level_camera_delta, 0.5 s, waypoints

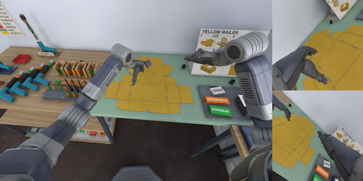R 272 395 410, 0 100 0, -4 0 100, 28, tips 55 104 74, 26 141 101, 4 153 102, -17 145 97, -39 120 88. L 11 500 498, 4 100 -6, -41 -4 -91, 96, tips 15 12 123, 21 -106 124, 4 -106 125, -13 -107 122, -28 -104 102. Base. Camera 1399, 0 78 62, 100 0 0

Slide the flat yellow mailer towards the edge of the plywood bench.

R500500500500500500501t500500500i500503496m500500500r500500500l500502497 L356564570485479511500 B500500500
